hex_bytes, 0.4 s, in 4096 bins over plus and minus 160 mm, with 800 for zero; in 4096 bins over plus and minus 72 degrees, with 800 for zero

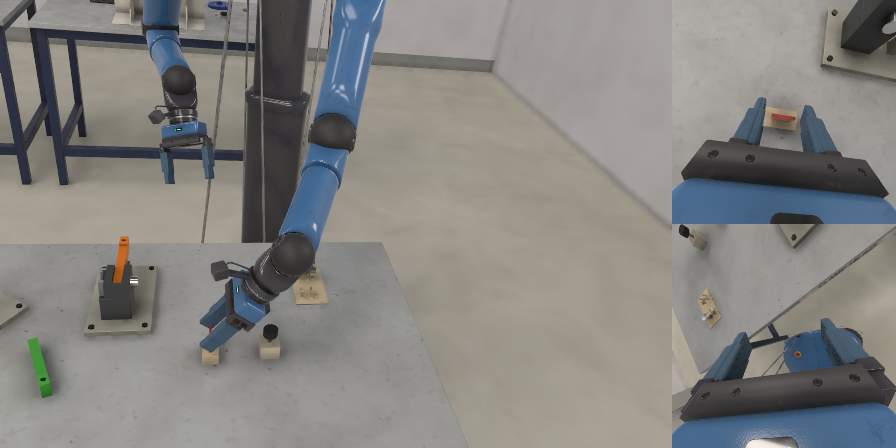R -259 691 1197, 21 82 -53, -92 35 18, 94. L -135 769 776, -61 78 -12, -19 0 98, 48. Base. Camera 827, 7 54 84, 99 -13 0

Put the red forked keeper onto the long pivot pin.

8008008008008008000007F8803802800800800EAB800800800
